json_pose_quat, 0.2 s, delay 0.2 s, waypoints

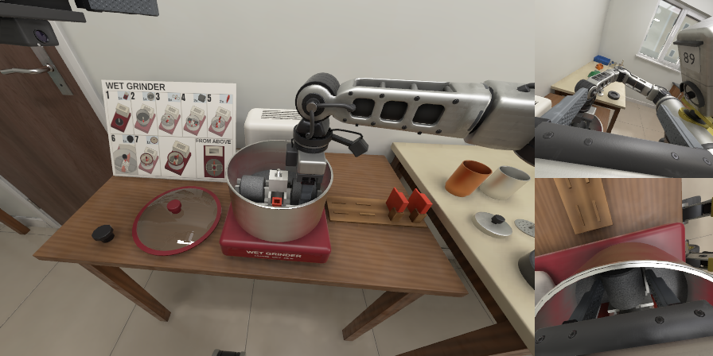R 448 -54 123, 0 -1 -100, -100 2 0, 66. L 344 163 451, -4 -100 -7, -99 3 12, 110. Base. Head 4 42. Camera 123 6 447, 74 5 -67, 7 -100 0
{"right": {"position": [0.448, -0.054, 0.123], "rotation": [0.002, 0.701, -0.713, 0.004], "gripper": 0.066}, "left": {"position": [0.344, 0.163, 0.451], "rotation": [0.519, 0.536, -0.498, 0.443], "gripper": 0.110}, "base": [0.000, 0.000, 0.000], "head": [0.071, 0.734]}

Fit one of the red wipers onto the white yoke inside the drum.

{"right": {"position": [0.448, -0.054, 0.130], "rotation": [-0.001, 0.703, -0.711, 0.002], "gripper": 0.074}, "head": [0.060, 0.732]}
